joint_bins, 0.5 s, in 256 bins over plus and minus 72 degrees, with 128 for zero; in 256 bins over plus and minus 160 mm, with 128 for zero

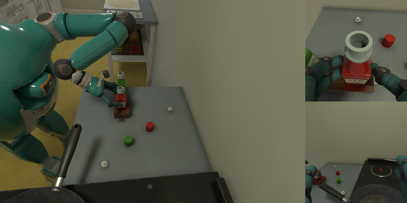R joints 17 58 75 120 -62 80 -100, 353 -413 350, 77 64 -7, 64 -77 -6, 126, tips 0 -75 146, 12 74 147, -12 74 147. L joints 118 41 -89 136 -121 114 50, 435 97 87, 70 30 -65, 38 -92 -1, 39, tips 0 29 145, 12 -27 147, -12 -27 146. Torso joints 416. Base. Camera 654 -358 594, -12 69 -72, 96 26 9

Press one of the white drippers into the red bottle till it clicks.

128 128 128 128 128 128 128 255 128 128 128 128 128 128 128 128 128 137 127 128 130 138 126 133 113 128 135 128 128 122 128 128 122 128 128 128 128 128
